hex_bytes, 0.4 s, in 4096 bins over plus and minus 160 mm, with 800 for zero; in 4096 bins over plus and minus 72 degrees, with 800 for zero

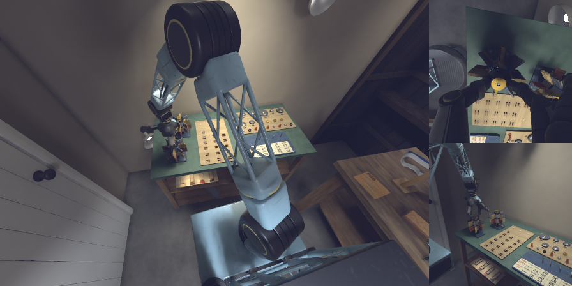R -254 726 587, -2 100 5, -27 -5 96, 32, tips 0 -32 176, 30 125 157, 0 23 178, -30 121 160. Camera 904, 0 79 62, 100 0 0

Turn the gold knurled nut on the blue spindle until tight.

7EC7F68068007CEBFAD398008008008008008008007D4800800800800
